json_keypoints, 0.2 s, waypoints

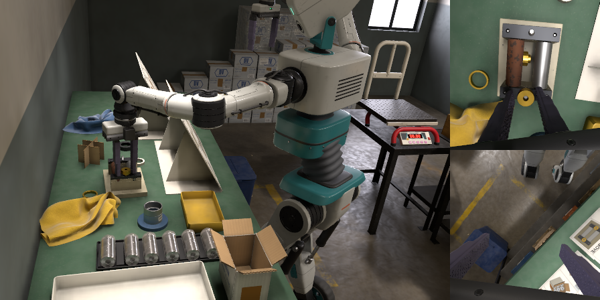R 420 -133 397, 0 0 -100, 0 100 0, 128. L 335 602 88, 0 1 -100, -27 -96 0, 39. Base. Camera -694 1315 769, 59 -68 -43, -72 -68 9
{"right": {"points": [420.4, -132.8, 516.6, 420.2, -206.7, 396.6, 420.4, -58.7, 396.6]}, "left": {"points": [335.1, 601.4, 208.0, 326.8, 573.6, 87.9, 342.9, 630.5, 88.2]}, "base": [0.0, 0.0, 0.000]}

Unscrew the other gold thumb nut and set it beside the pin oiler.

{"right": {"points": [420.4, -132.9, 516.7, 420.3, -206.8, 396.6, 420.4, -58.8, 396.7]}, "left": {"points": [334.7, 601.3, 207.6, 314.0, 581.0, 87.5, 355.7, 622.9, 87.7]}, "base": [-0.1, 0.0, 0.000]}
